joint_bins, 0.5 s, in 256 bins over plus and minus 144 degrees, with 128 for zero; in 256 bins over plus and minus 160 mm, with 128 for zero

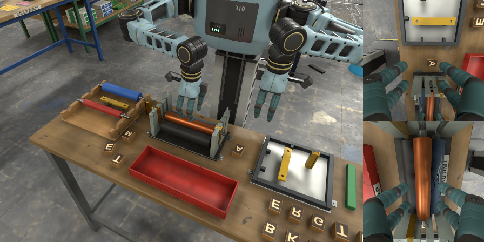R joints 85 15 -86 90 -95 93 73, 452 3 939, 0 -1 -100, -100 -2 0, 46, tips 18 -31 131, 19 31 131, -19 31 131, -19 -31 131. L joints 84 61 -71 117 -87 104 57, 419 236 1012, 0 0 -100, 100 2 0, 51, tips 19 33 131, 19 -34 131, -19 -34 131, -19 33 131. Torso joints 679. Base. Camera 1025 273 1469, -65 -35 -67, -46 89 -1

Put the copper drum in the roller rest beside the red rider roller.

125 128 126 127 126 125 128 106 128 128 128 128 128 128 128 128 128 128 128 128 128 128 128 128 128 128 128 118 128 128 128 128 128 128 128 128 128 128 128 128 128 128 128 128
